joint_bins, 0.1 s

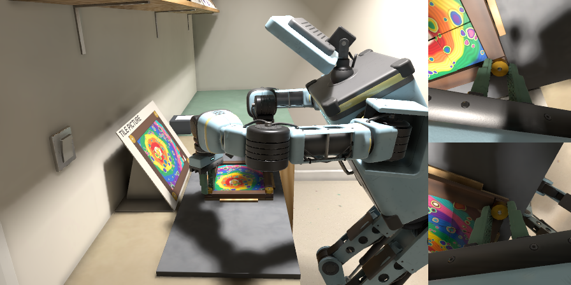R joints 110 35 -78 131 88 -100 151, 360 -118 54, 0 -1 -100, -84 -55 1, 25. L joints 126 29 -98 91 -85 85 -152, 549 133 54, 0 0 -100, 54 84 0, 25. Torso joints 374. Base. Camera 409 1130 558, 11 -94 -33, -99 -9 -5

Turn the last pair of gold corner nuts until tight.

128 128 128 128 128 128 128 92 128 126 128 126 129 129 128 81 128 128 128 128
